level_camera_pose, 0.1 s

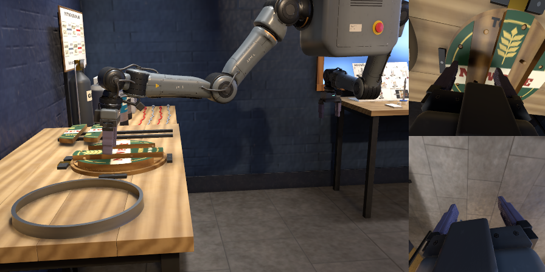R 656 404 2125, 0 100 0, 93 0 36, 94. L -299 319 1216, -10 100 -1, -9 0 100, 84. Base. Camera 1208, 0 23 97, 100 2 0
R664601781500600500593500536094 L425580554490600499491500600084 B500500500

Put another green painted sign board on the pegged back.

L419580566480598498491500600084
